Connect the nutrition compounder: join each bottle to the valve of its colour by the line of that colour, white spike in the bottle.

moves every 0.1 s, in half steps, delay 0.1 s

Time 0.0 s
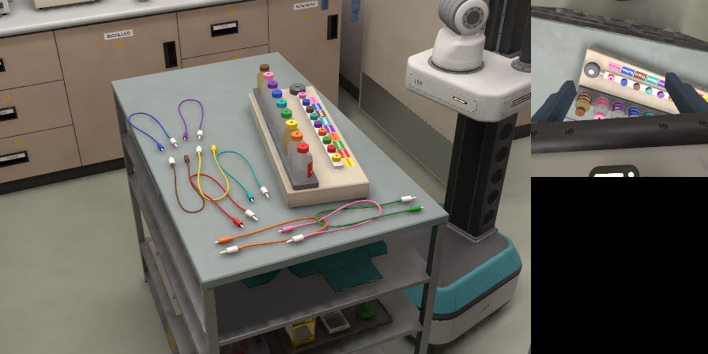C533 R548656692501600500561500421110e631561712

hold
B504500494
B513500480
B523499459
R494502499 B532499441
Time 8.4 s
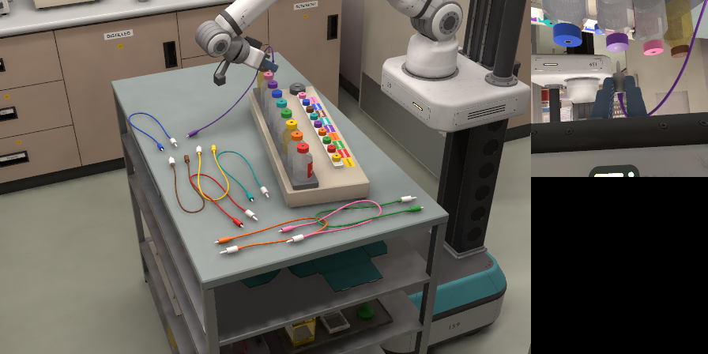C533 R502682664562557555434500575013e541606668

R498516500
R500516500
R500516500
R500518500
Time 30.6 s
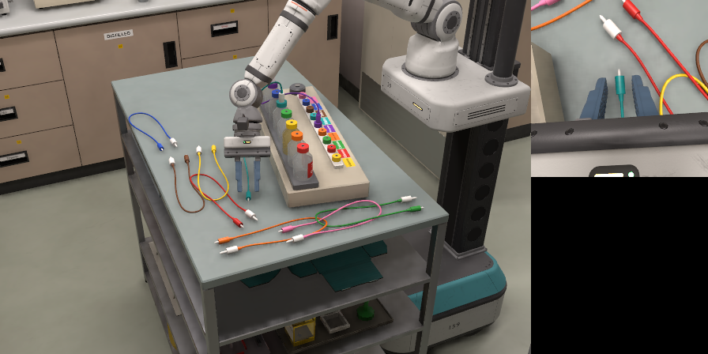C533 R486727581502582442400500498029e542616653

R500510502502502500470
R500504500
R500502500500500500500
R500500500
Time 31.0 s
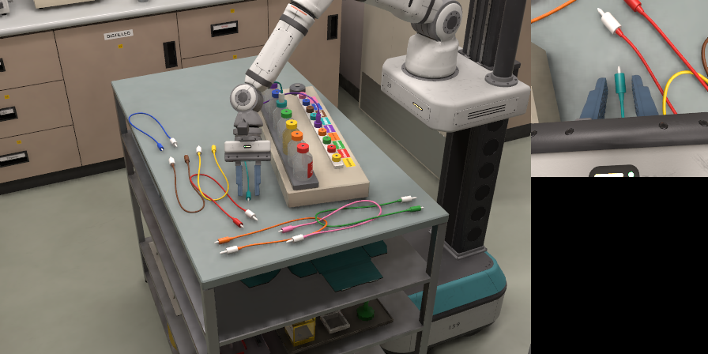C533 R486728581501582443400500498029e542617653

hold
hold
hold
hold
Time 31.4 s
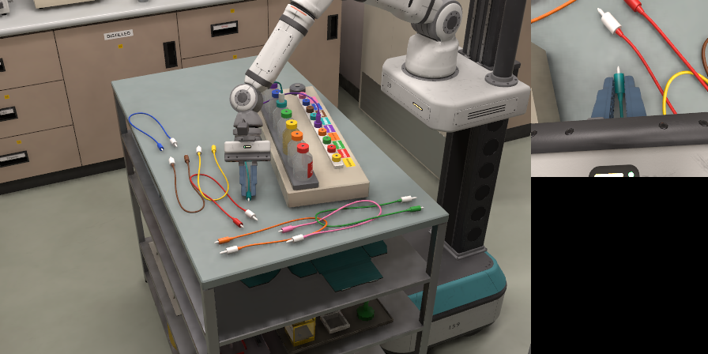C533 R486728580501582443400500498012e542617653

R500494500
R502468502500498502500
R503438505501496506500
R508408510500490518500
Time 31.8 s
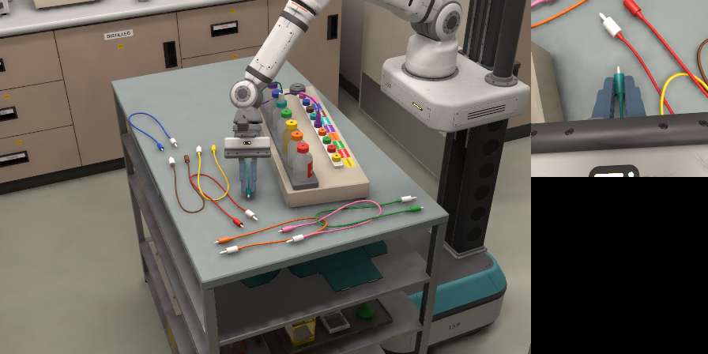C533 R487719581499582443400496496012e544612654

R517394516500484531500
R532392523502482539500
R545398530505482544500
R557408539509484545500
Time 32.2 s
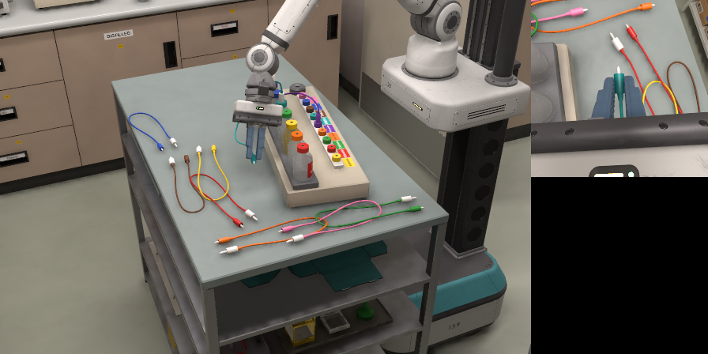C533 R492699586485580443406470484012e559591661

R564418546513484546500
R569434558520484549500
R573450569528482549500
R573472581537482547500
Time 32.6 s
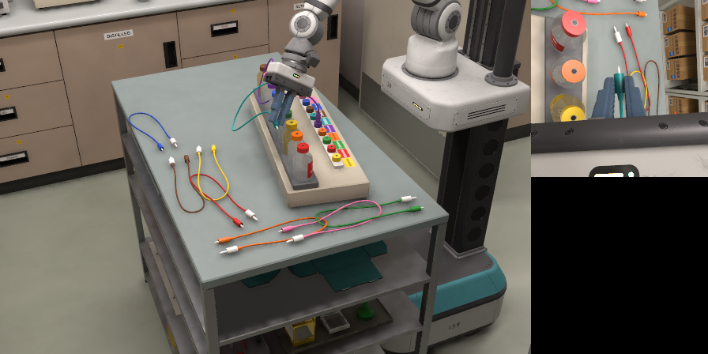C533 R507683598462578451425443466012e580573672

R568492592545484546500
R559508605550486543500
R553520614555490538500
R547520616561496531500
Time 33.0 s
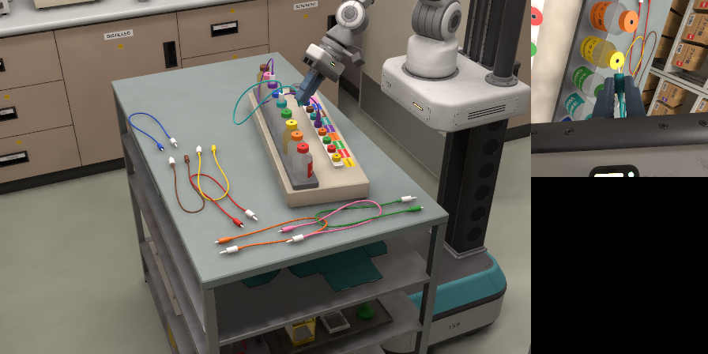C533 R521683621441576473451440437012e595566680

R543514614562500526500
R542514611567502521500
R535520604570502517500
R518544579567498512500
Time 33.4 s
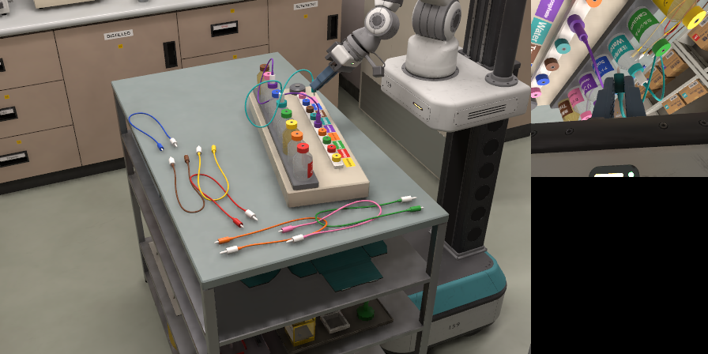C533 R530687648427568513460474412012e599565679

R499564553561496509500
R491570523545490510500
R496564501529488508500
R501546496513492505500
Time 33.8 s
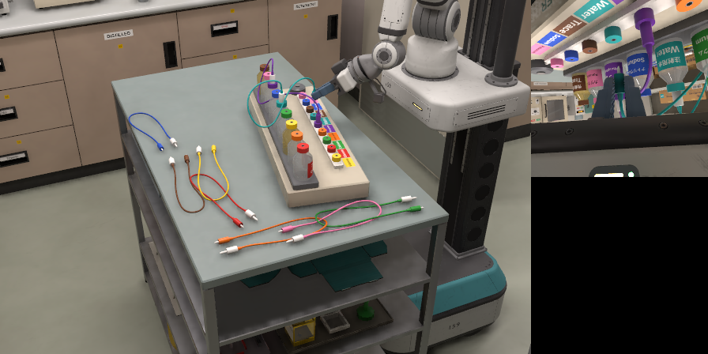C533 R529699652422557527467499406012e588576658

R500530498
R500516500
hold
hold
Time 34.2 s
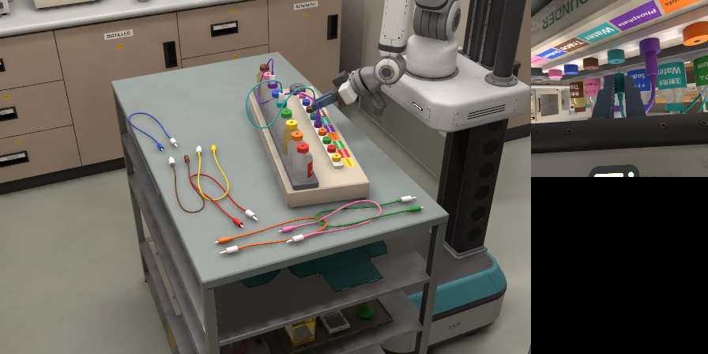C533 R529704652422556526468500405012e586580654

hold
R499502504
R499506504
R499506504
R500504502
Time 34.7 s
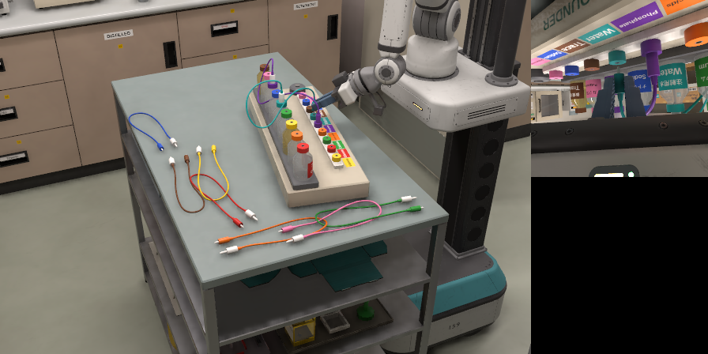C533 R529705652422556526468500405012e585580653

R500506500
R500512500
R500516500
R500520500
